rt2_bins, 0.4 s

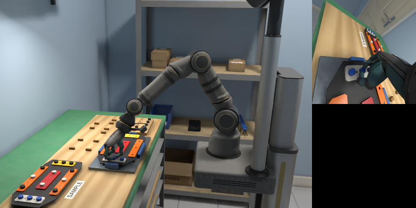R 486 218 42, 0 0 -100, 71 70 0, 6, tips 15 26 90, 15 50 92, 6 38 53. Base. Camera 155 1283 608, 15 -94 -30, -99 -16 1

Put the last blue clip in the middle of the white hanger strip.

0 128 128 128 128 128 128 224 128 126 128 128 131 128 128 128 129 128 128 128
